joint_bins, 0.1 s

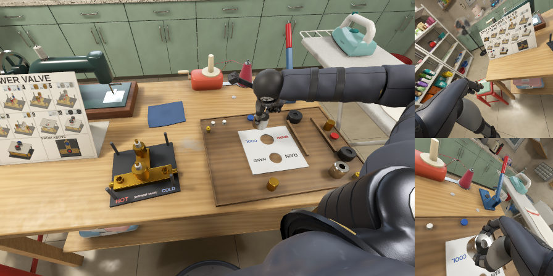R joints 100 80 -113 122 48 -89 109, 443 -445 129, 0 0 -100, 46 -89 0, 42, tips 16 18 124, 24 74 125, 6 75 125, -10 43 56, -22 42 51. L joints -37 62 86 133 85 -105 23, 291 466 313, 0 0 -100, -98 -18 0, 96, tips 15 12 123, 21 -106 124, 4 -106 125, -13 -107 122, -28 -104 102. Torso joints 646. Base. Head -30 50. Camera 116 -39 593, 56 -32 -77, -50 -87 0

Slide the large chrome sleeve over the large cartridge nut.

126 115 132 132 133 118 141 73 128 128 128 128 128 128 128 128 128 128 128 128 128 128 128 128 128 128 128 128 128 128 255 128 128 128 128 128 128 128 128 128 128 128 128 128 128 128 128 128 128 128 128 128
